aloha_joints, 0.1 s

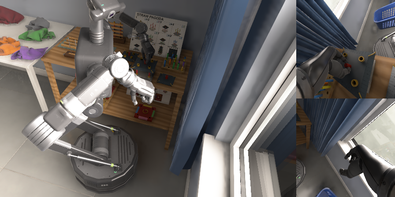R joints 80 121 -23 141 123 -82 28, 206 -336 1129, 0 0 -100, 100 9 0, 23, tips 15 20 125, 15 73 125, 7 44 74, -10 40 66, -22 39 59. L joints 46 96 -56 128 110 -46 -44, 312 302 876, 0 0 -100, -43 90 0, 6, tips 15 -30 124, 16 -57 126, 7 -45 63, -10 -43 56, -22 -42 51. Torso joints 249. Base. Camera 105 -950 1757, 14 70 -70, 99 -12 8
[0.805, 1.677, -0.984, 2.235, 1.921, -0.798, -0.763, 0.06, 0.015, -0.030, 0.124, 0.016, -0.057, 0.126, 0.007, -0.045, 0.063, -0.010, -0.043, 0.056, -0.022, -0.042, 0.051, 1.398, 2.115, -0.400, 2.457, 2.138, -1.430, 0.494, 0.24, 0.015, 0.020, 0.125, 0.015, 0.073, 0.125, 0.007, 0.044, 0.074, -0.010, 0.040, 0.066, -0.022, 0.039, 0.059, 0.249, 0.000, 0.000, 0.000]

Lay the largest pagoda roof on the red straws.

[0.804, 1.673, -0.983, 2.233, 1.918, -0.798, -0.760, 0.09, 0.015, -0.027, 0.124, 0.016, -0.059, 0.126, 0.007, -0.045, 0.063, -0.010, -0.041, 0.056, -0.022, -0.042, 0.050, 1.397, 2.114, -0.400, 2.457, 2.138, -1.430, 0.494, 0.24, 0.015, 0.020, 0.125, 0.015, 0.074, 0.125, 0.007, 0.044, 0.074, -0.010, 0.040, 0.066, -0.021, 0.039, 0.059, 0.249, 0.000, 0.000, 0.000]
